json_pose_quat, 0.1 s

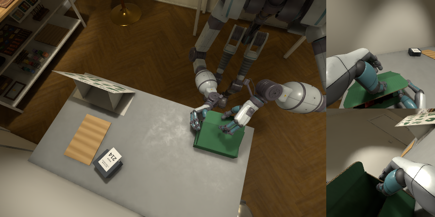R 763 -117 947, 93 36 12, 33 -92 21, 0, tips 23 49 153, 29 68 156, 6 66 154. L 724 -21 1057, 23 -48 -85, -97 -8 -21, 45, tips 23 -27 153, 30 -93 154, 6 -93 155. Base. Camera 1071 -173 1893, -33 -19 -93, -40 92 -5
{"right": {"position": [0.763, -0.117, 0.947], "rotation": [0.058, -0.637, -0.191, -0.745], "gripper": 0.000, "thumb": [0.023, 0.049, 0.153], "index": [0.029, 0.068, 0.156], "middle": [0.006, 0.066, 0.154]}, "left": {"position": [0.724, -0.021, 1.057], "rotation": [0.096, 0.689, -0.670, 0.258], "gripper": 0.045, "thumb": [0.023, -0.027, 0.153], "index": [0.030, -0.093, 0.154], "middle": [0.006, -0.093, 0.155]}, "base": [0.000, 0.000, 0.000]}

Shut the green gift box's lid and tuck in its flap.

{"right": {"position": [0.765, -0.117, 0.946], "rotation": [0.058, -0.637, -0.194, -0.744], "gripper": 0.001, "thumb": [0.021, 0.077, 0.140], "index": [0.029, 0.049, 0.148], "middle": [0.006, 0.064, 0.153]}, "left": {"position": [0.721, -0.022, 1.038], "rotation": [0.038, 0.668, -0.677, 0.308], "gripper": 0.050, "thumb": [0.020, -0.022, 0.154], "middle": [0.006, -0.093, 0.154]}}
